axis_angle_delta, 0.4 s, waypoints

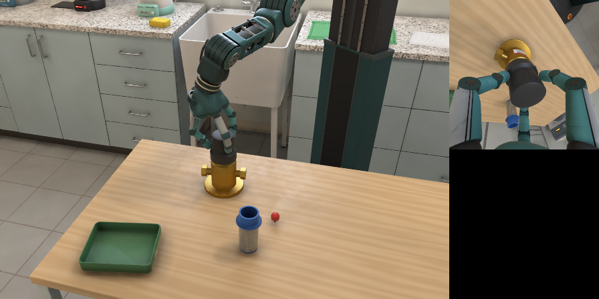R 608 179 1005, -20 19 -96, -70 66 28, 61, tips 0 -37 151, 33 19 152, -35 20 152. Base. Camera 1135 948 1603, -48 -68 -55, -81 58 -1

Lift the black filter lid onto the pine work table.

position: -0.2 -0.1 -0.1; rotation: 0.00 0.01 -1.00 51.4; gripper: 6.5; thumb: 0.0 -0.3 0.0; index: 0.2 0.1 0.0; middle: 0.0 0.0 0.0
base: 0.0 0.0 0.0
